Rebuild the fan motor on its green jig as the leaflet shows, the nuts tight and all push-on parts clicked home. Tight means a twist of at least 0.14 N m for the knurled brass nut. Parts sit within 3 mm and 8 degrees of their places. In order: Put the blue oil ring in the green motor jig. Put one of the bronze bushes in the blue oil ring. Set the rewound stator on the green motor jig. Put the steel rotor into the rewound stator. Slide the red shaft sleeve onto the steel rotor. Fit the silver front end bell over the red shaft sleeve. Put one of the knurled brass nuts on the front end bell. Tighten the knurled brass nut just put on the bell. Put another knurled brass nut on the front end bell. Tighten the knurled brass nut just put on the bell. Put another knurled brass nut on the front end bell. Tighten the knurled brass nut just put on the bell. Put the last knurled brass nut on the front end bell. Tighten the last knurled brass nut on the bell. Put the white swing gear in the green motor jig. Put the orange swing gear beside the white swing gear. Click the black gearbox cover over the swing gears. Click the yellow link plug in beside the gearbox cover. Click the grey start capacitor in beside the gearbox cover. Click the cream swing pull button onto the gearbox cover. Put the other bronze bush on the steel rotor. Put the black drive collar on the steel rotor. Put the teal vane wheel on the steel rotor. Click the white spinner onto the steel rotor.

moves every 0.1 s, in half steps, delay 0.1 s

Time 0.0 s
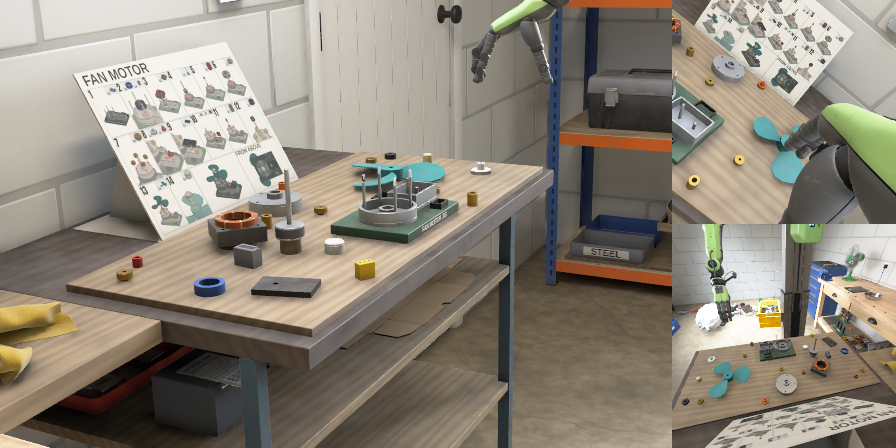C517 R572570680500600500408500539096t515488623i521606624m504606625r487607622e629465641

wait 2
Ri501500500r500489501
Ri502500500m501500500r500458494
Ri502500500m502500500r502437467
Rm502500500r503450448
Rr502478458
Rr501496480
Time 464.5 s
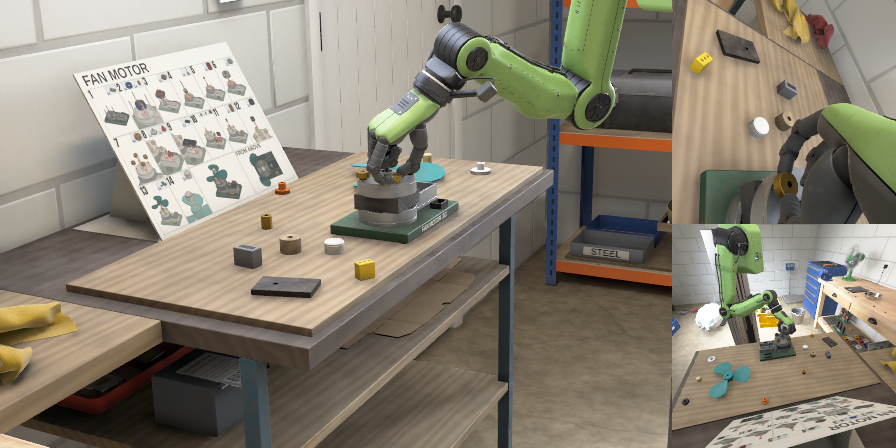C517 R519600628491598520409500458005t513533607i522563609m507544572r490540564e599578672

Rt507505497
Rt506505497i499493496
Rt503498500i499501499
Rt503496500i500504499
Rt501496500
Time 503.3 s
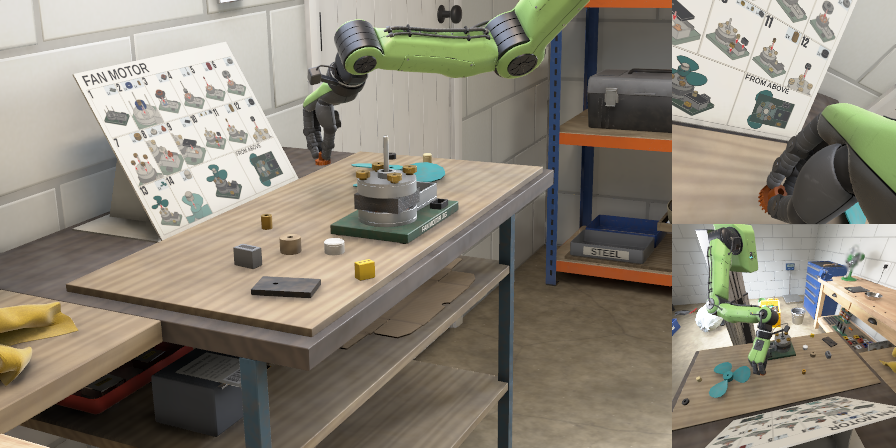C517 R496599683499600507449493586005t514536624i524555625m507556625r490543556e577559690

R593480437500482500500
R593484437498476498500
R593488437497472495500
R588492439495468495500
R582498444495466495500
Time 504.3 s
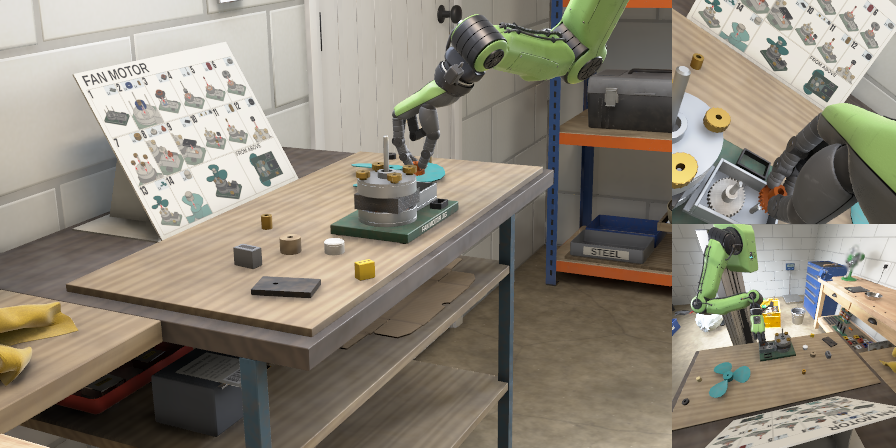C517 R530602660500600501415499553005t514536624i524555625m507556625r490543556e603563700

hold
R500502498
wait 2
R498500498
R496502497
hold
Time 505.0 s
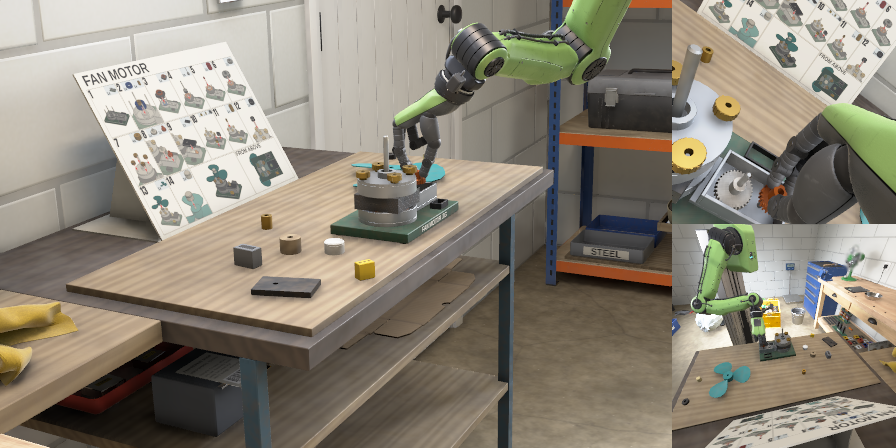C517 R530604660501600500415500552005t514536624i524555625m507556625r490543556e603564700

R500502500500498500500
R500504500
R500506500500498500500
R500506500500496500500
R502506500500496500500
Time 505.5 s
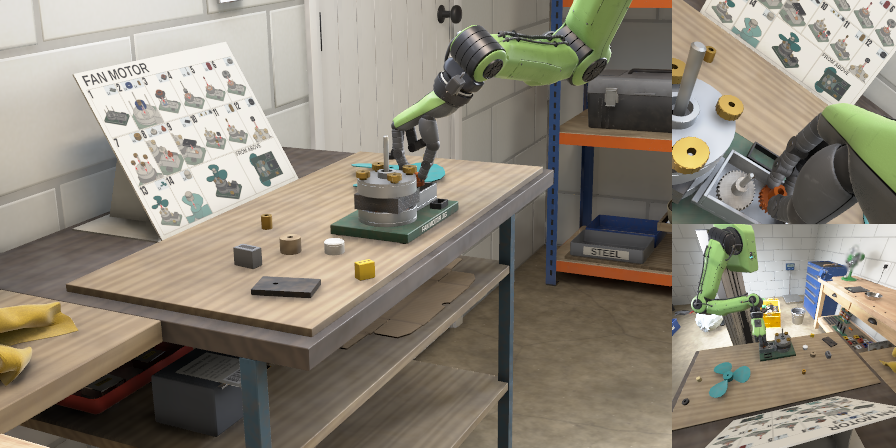C517 R530605660501600500414500551005t514536624i524555625m507556625r490543556e604563700

R500506500500496500500
R500506500
R500504500500498500500
R500502498
hold
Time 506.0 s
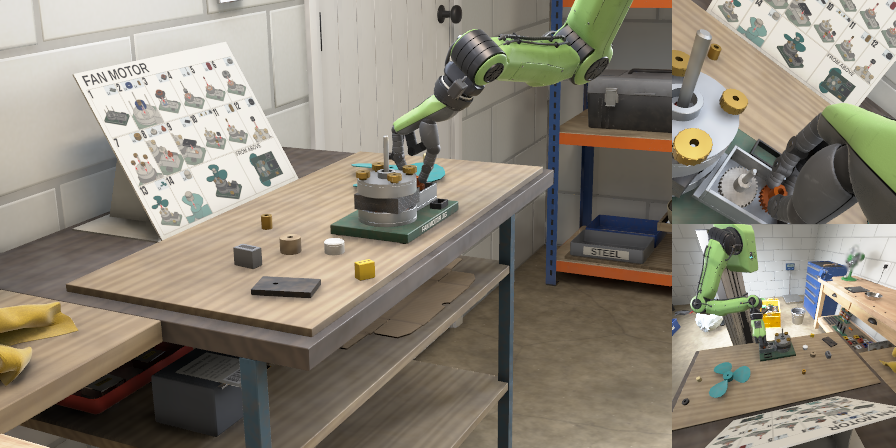C517 R530606660501600500412500548005t514536624i524555625m507556625r490543556e605563700

hold
R500504498500498500500
R500506498500496502500
R502508498500496502500
R502506500500496500500t502509497i499494498m499495498
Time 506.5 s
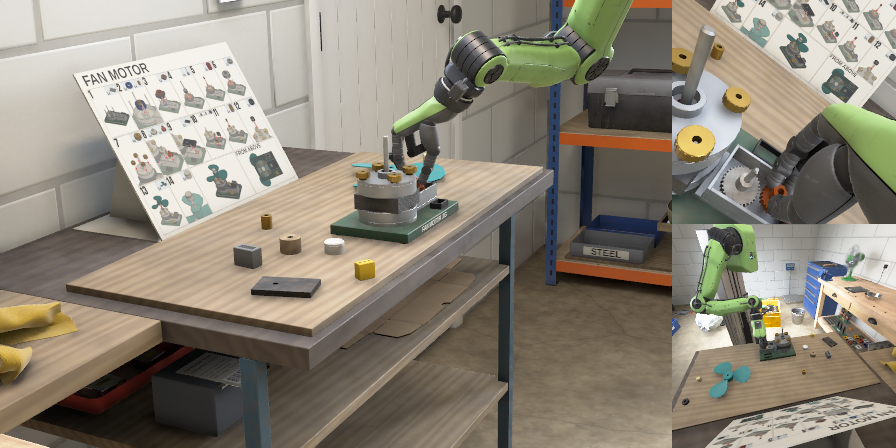C517 R530607660500600500412500547005t514536624i524555625m507556625r490543556e605563701

R500504498t501503499i500498499m500498499
R500502498t500499500i500501500m500501500
Rt500498500i499502500m500502500
Rt500497500i500503500m500503500
Ri500503500m500503500
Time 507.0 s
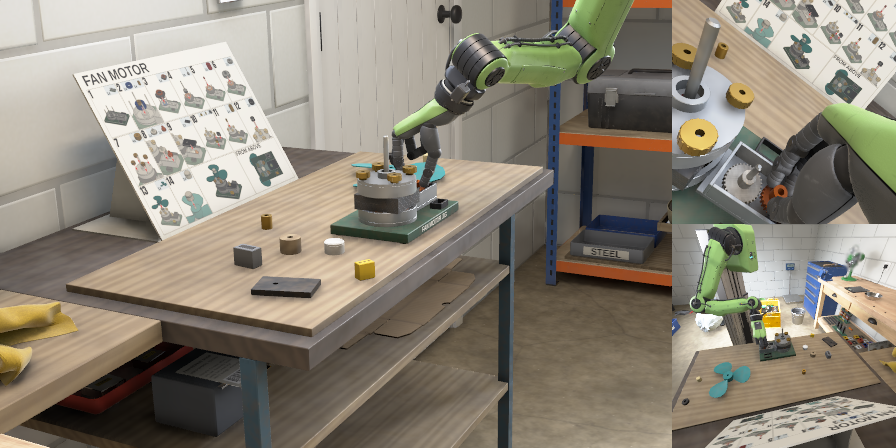C517 R530608660500600500411500545008t514534624i524557626m507558625r490543556e606563701

hold
Rt500501500i500504500m500502500r500499503
Rt500501500r500499505
Rr500499505
Rt501500500i499500500r500499505
